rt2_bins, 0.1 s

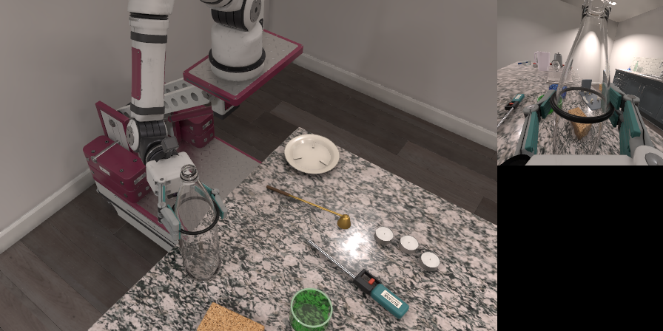R 624 -571 1095, 93 -38 -1, -37 -92 12, 79. Camera 986 -895 1752, -41 54 -74, 79 61 0

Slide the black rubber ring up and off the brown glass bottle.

0 128 128 128 128 129 128 108
